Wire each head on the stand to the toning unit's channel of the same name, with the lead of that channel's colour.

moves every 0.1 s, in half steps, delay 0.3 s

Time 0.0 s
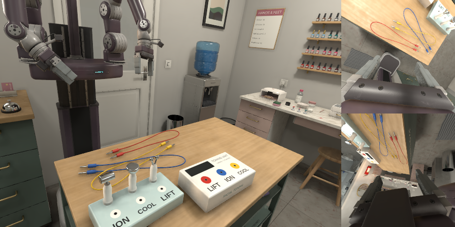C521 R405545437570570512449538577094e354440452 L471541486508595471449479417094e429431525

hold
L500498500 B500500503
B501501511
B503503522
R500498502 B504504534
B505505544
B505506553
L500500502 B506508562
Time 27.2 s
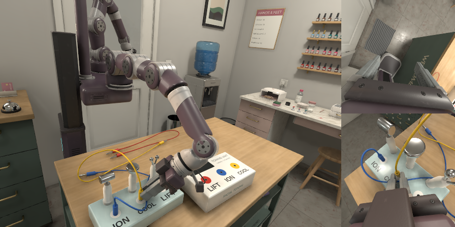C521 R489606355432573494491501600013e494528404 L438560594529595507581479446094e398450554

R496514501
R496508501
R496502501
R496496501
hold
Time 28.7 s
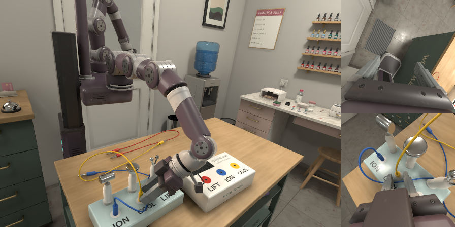C521 R489606355433574494491500600031e494525404 L438560594529595507581479446094e398450554

R550442506
R549436508
R546434506
R538440505
R524450505
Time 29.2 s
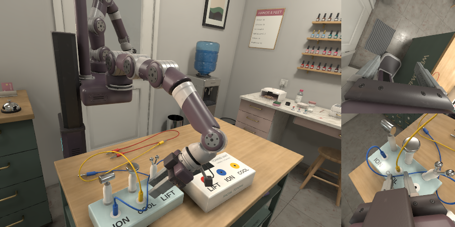C521 R497597356433574494491500600031e498524407 L438560593529595507581479446094e398450554

R512466504
R502482502
hold
R498498502
hold
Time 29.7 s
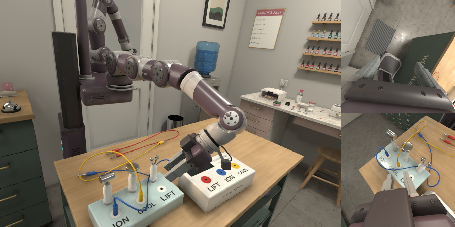C521 R505585356433574494491500600031e500524409 L438560594529595507581479446094e398450554

hold
hold
hold
hold
R496498503
hold
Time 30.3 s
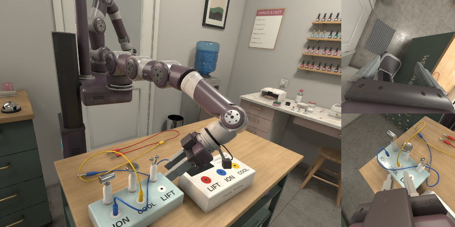C521 R505584356433574494491500600031e500525409 L438560594529595507581479446094e398450554

hold
R498498502500500500500
hold
R498494504
R494470515494496499500
R490446531486490498500
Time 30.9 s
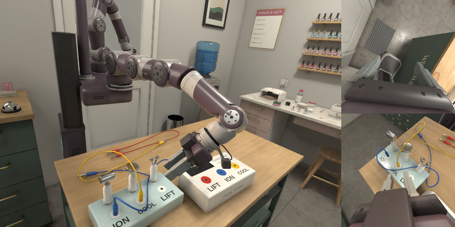C521 R505585356433574494491500600031e500524409 L438560594529595507581479446094e398450554

R484446548473480492500
R482462560463472487500
R481474568458466478500
R482484576452456466500
R485494585454450452500
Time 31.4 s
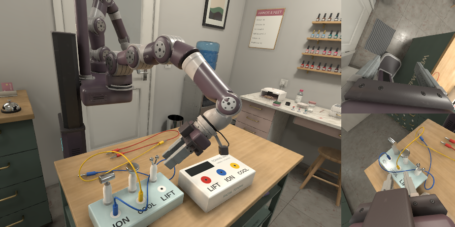C521 R502577363436573477481514597031e498493419 L438560593529595507582479446094e398450554

R488502589469452446500
R489508585483458443500
R492514580493460445500e438478540 Le500498500
R496516576503462446500
R497516570510464451500
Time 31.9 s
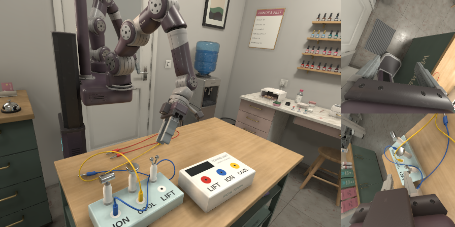C521 R500574383483572432461558572031e487469439 L438560594529595507582479446094e398450554

R500514564516468458500
R500516563521468460500
R502518565527468463500
R501522573535464464500
R499526583545460465500
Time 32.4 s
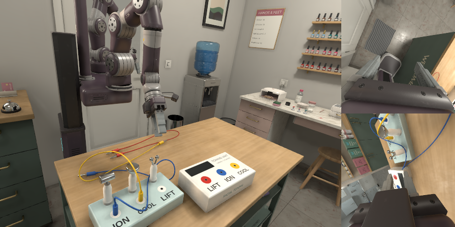C521 R498579403535572440468570564031e472469442 L438560594529595507581479446094e398450554

R496532594556456471500
R493540604567450480500
R488550609573446495500
R482562607573444509500
R483576597562450522500
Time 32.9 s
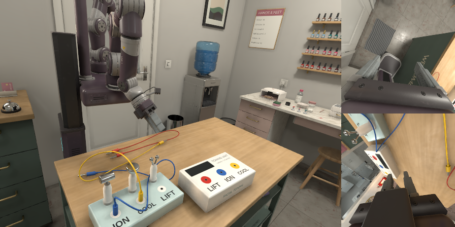C521 R497586425568572487460551576031e460478422 L438560594529595507581479446094e398450554

R490582579543460526500
R499574554524476517500
R502556533509492507500
R502530514
R499508504498500500500
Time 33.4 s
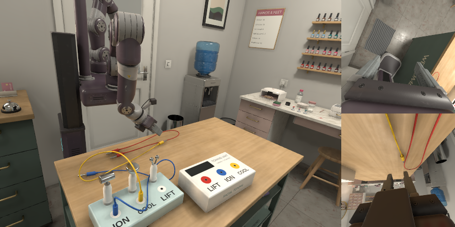C521 R494605450550570552426503567031e472500405 L438560593529595507581479446094e398450554

hold
hold
hold
hold
R502498500
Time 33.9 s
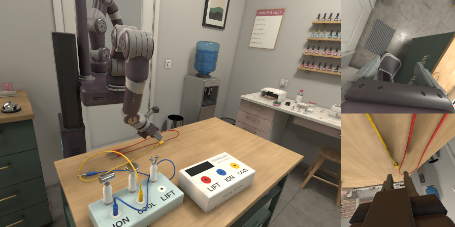C521 R494610453548569554425500566031e475504405 L438560594529595507581479446094e398450554

hold
R502500500
R500500500
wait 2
R505504507
R514512516500498500500
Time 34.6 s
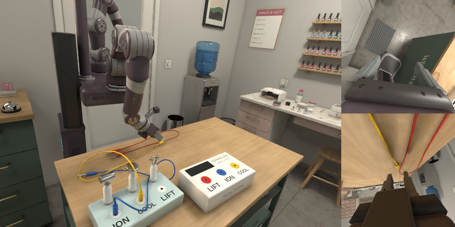C521 R495610452548569554425500566031e475504405 L438560594529595507581479446094e398450554

R517522522500496500500
R517528522
R512530516500498500500
R505526507
R502518502
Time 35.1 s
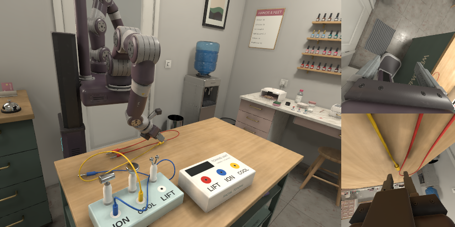C521 R498615456547569555424500565031e481509407 L438560594529595507581479446094e398450554

R500510502
hold
hold
R500500502500500500469
hold
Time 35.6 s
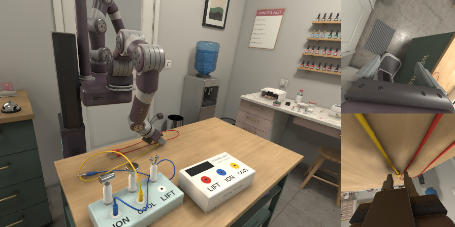C521 R499619457546569555423500564031e483514408 L438560593529595507581479446094e398450554

hold
hold
hold
hold
hold
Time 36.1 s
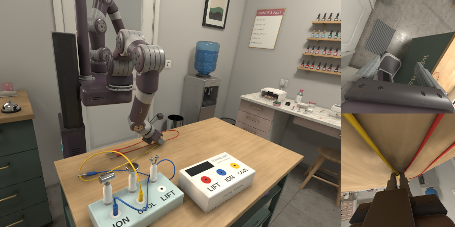C521 R499619457546569555423500564013e483514408 L438560594529595507581479446094e398450554

hold
R498498502
hold
R498498502
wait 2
R500494500
R504466499498500500500
R511434491495496495500
R529410478482484480500
R547402464466470463500
R562410454452460451500
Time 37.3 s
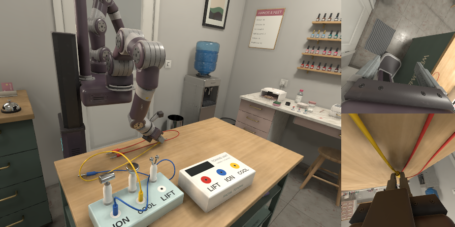C521 R500613456547570554423502564013e483506409 L438560593529595507581479446094e398450554

R572424445442454448500
R578438440436452449500
R581448436432452451500
R583456432429452457500
R586462430426452462500
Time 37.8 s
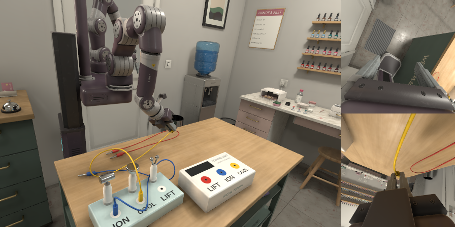C521 R516592444557571541418553522013e481482422 L438560594529595507581479446094e398450554

R586468430426450466500
R586474428423450472500
R586482428420452476500
R588486427420452482500
R588492427419450488500
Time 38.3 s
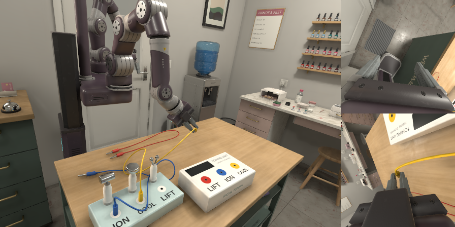C521 R538583425566572522447566447013e482477430 L438560594529595507581479446094e398450554

R586498428422452492500
R584508430436462496500
R579518436452472498500
R560528453472484498500
R538532473
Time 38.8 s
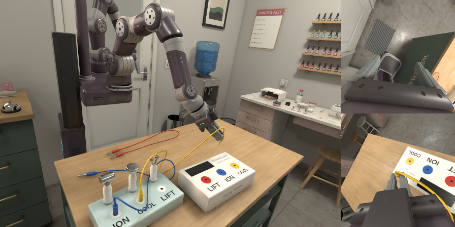C521 R561581407569573502486516402013e490483431 L438560594529595507581479446094e398450554

R516520486
R502508496
hold
hold
R498498500500500500500
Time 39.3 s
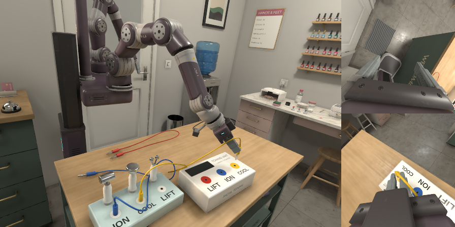C521 R571587399569572498493504400013e496492428 L439560594529595507581479446094e398450554

hold
R498504502
R500514502
R500520502498500500500
R500522500
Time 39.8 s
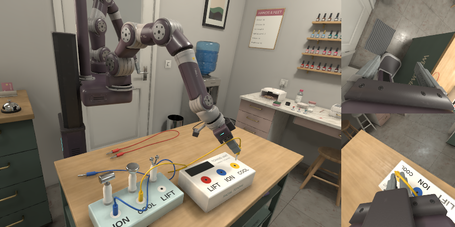C521 R571588399569572498493504400013e496492428 L438560593529595507581479446094e398450554

R500520500
R500518502
R498518504
R498520502
R498522502
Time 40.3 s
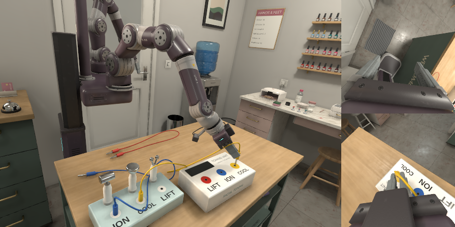C521 R571594399569572498493503400013e498497427 L438560594529595507581479446094e398450554

R498526502
R496530501
R496530501
R496532501e498530504 Le500498500
R498534502
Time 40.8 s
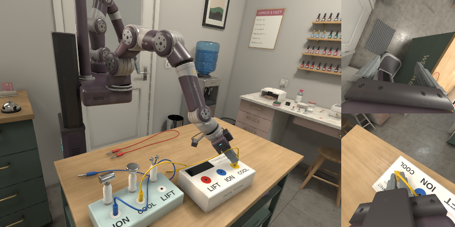C521 R571598399570571497494503400013e499502426 L438560594529595507581479446094e398450554

R498532502
R498528502
R498520502
R498508502
R498502502
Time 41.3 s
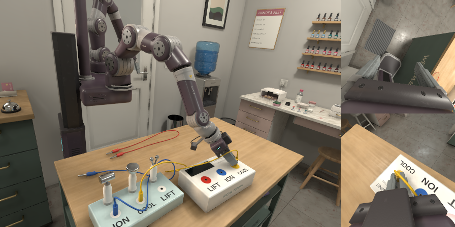C521 R571601399571571497494502400013e498506427 L438560594529595507581479446094e399450554

R498494502
R498492502
hold
hold
R498492502500500498518
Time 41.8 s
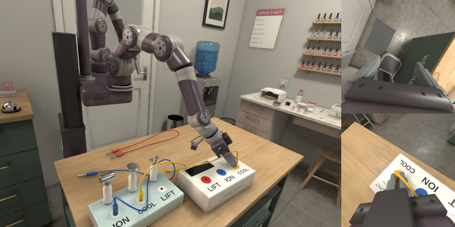C521 R571602399569573497493503400013e498505427 L439560593529595507581479446094e398450554

hold
hold
hold
R496496499
R482482500
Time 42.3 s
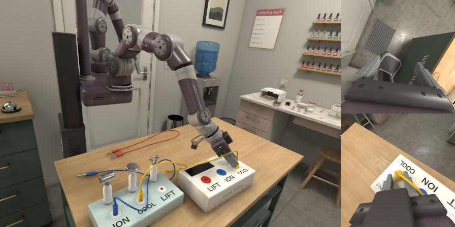C521 R571601399569572497493503400031e498504427 L438560594529595507581479446094e399450554

R466464502
R451448504
R445438505
R447436503
R453436502
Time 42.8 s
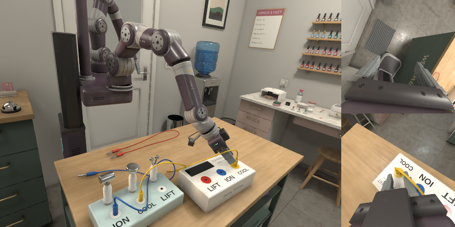C521 R565595399569572497493503400031e493497427 L439560594529595507582479446094e399450554

R466444502
R479456503
R490474503
hold
hold
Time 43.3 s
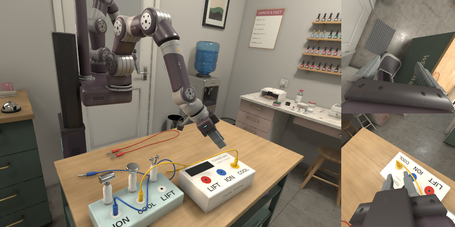C521 R555580400569572497493503400031e485483430 L438560594529595507581479446094e399450554

hold
R470490500494500501500
R436484498486502502500
R406486494467504504500
R392496490453504508500
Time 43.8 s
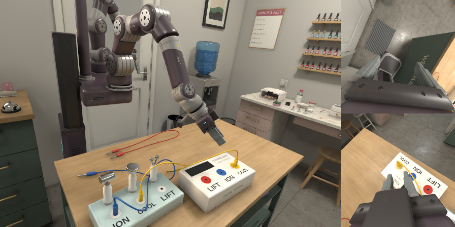C521 R553579400569572496493501400031e483481431 L439560593529595507582479446094e399450554

R397506489448504515500
R410510490451506522500e439514567
R424512492459506523500e466502544
R430512493464504526500e487490523
R425512490464506532500e498484514
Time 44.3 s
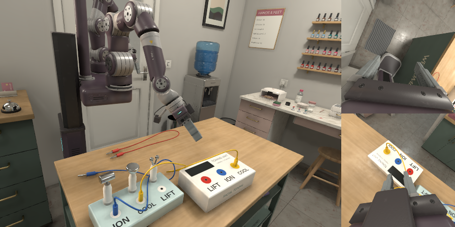C521 R528578397562571467491464407031e466480445 L438560594529595507582479446094e398450554

R409516490462506542500e514482502 Le503498506
R382522489460508559500
R360528488460510574500
R348532490471510585500
R348534492484510591500
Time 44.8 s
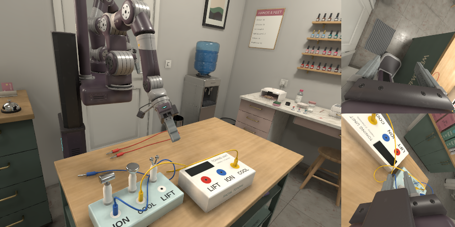C521 R507582395537572441504435424031e466477448 L438560594529595507581479446094e399450555

R349538495502510593500
R353542499517510591500
R356550504533510585500e549552405 Le500502500
R364556505543510576500
R383562503543508558500
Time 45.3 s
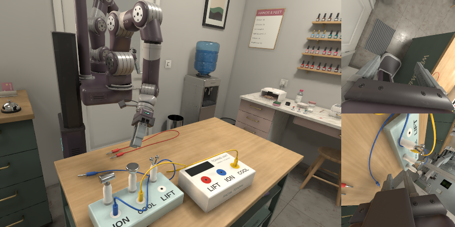C521 R469591393476572435548450427031e479481436 L438560594529595507581479446094e399450555

R405564500534506537500
R436558500520504519500
R462548499
R482526500502502502500
R494508501
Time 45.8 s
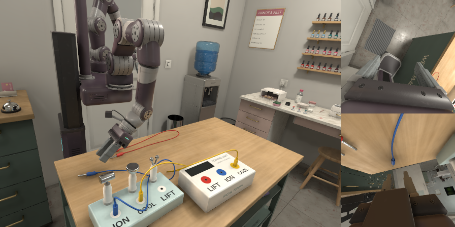C521 R442607393441570460555498417031e479498413 L438560593529595507581479446094e399450554

hold
hold
R489516494500506500500
R481534488500512500500
R483540488500512500500
R491536493
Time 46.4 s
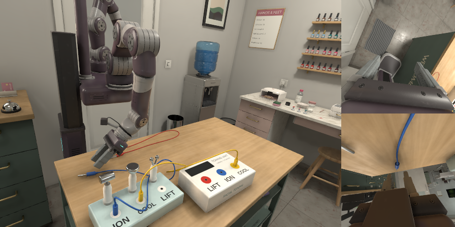C521 R439611393440570461554500416031e478503410 L438560594529595507581479446094e399450554

R496522499
R500510502
hold
R500498502
hold
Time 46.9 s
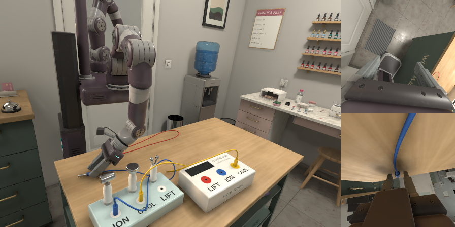C521 R436620390437570465548500412031e476511406 L438560593529595507581479446094e399450554

R500498502500500500469
hold
hold
hold
hold
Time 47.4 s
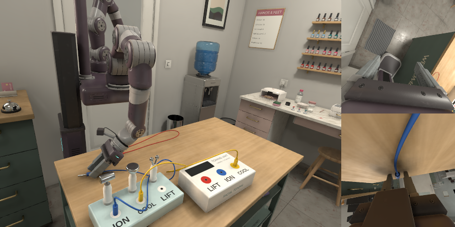C521 R436620390437570465548500413015e476511406 L438560593529595507581479446094e399450554

hold
R502466500
R510430499496500498500
R529400496487498492500
R547386492476494485500
R570386487466490469500e488386589
R589394483459488456500e477396602
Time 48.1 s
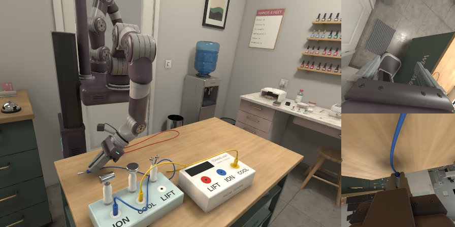C521 R438611390439570464549497413013e476499410 L438560593529595507581479446094e399450554

R603406483461486445500e467410599
R615414483468486437500e462424588
R625426484479484431500
R633434487487484428500
R638442490500484425500e462466547
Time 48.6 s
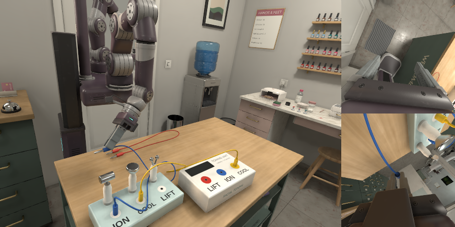C521 R460584386469571436548454425013e471473434 L438560594529595507582479446094e398450554

R642450492511484427500e477470519 Le502500502
R640460494523484432500e487484504
R635470497528484437500e492498497
R623476500533486448500e502504486 Le502500500
R610482504536488456500e518504468 Le501498504
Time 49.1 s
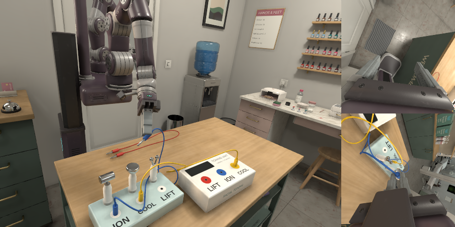C521 R494569383523571433518430431013e464465444 L438560594529595507581479446094e398450554

R602492505539488465500
R600502507542488469500
R602510509546488474500
R601520511549488478500
R601536513553488483500
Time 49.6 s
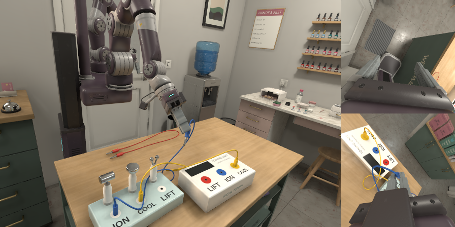C521 R524564383557571459502450414013e470466435 L438560594529595507581479446094e398450554

R599554517554488489500
R578574518543492495500
R556586519530494500500
R530576516
R512558514506500499500
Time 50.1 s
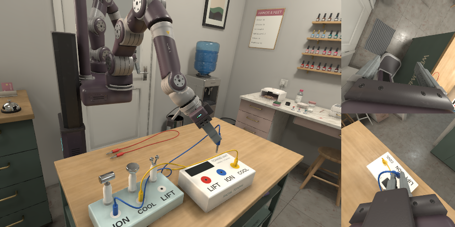C521 R550574385569572498506491401013e485480418 L438560593529595507581479446094e398450554

R501532508
hold
R498500502
hold
R500500502
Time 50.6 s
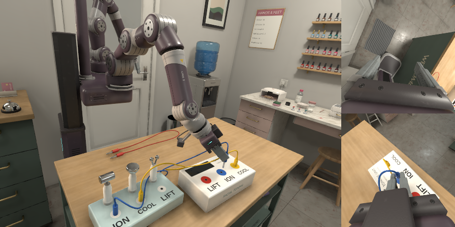C521 R556589388570572506508501400013e490491414 L438560594529595507581479446094e398450554

R498506502
R498510502
R498514500502500500500
R498514500502500502500
R498516502
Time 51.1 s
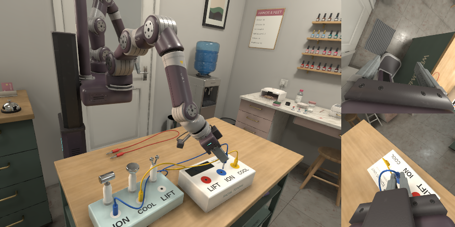C521 R556591388569572506508501400013e491492414 L438560594529595507581479446094e398450554

R500516502
R500520502
R498524502
R498526502
R498530502
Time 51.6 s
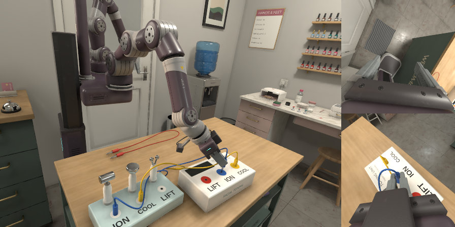C521 R556596388569572507508502400013e492496412 L438560594529595507581479446094e398450554

R500536502
R500532502
R500536502
R500538502
R500538502
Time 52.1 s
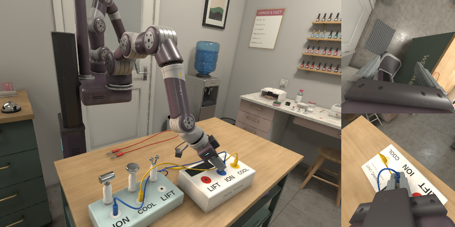C521 R556599387571570507508501400013e492500411 L437560594530595507581479446094e398450554

R502530502
R502518502
R502510502
R502504502
R502498502
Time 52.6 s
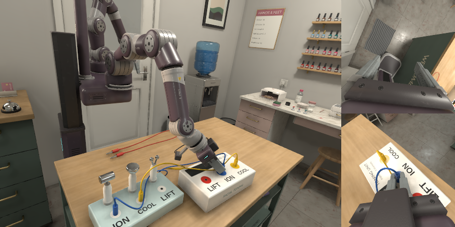C521 R555601388571570507508501400013e493502411 L438560594529595507581479446094e398450554

hold
hold
hold
R502502502
R502506502
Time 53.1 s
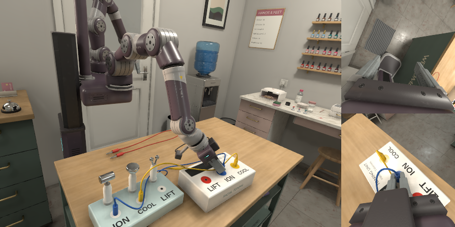C521 R555601388569572507508501400013e493501411 L438560593529595507581479446094e398450554

R502512502
R502516502
R502520502
R502524502
R502530502
R502532502
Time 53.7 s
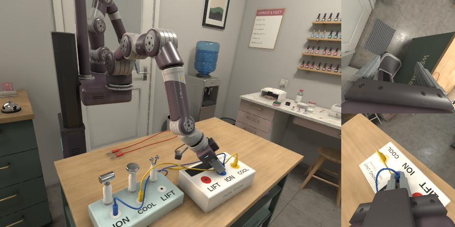C521 R555601388570571507508501400013e493502411 L438560594529595507581479446094e398450554

R502532502
hold
R502524502
R502514502
R502508502
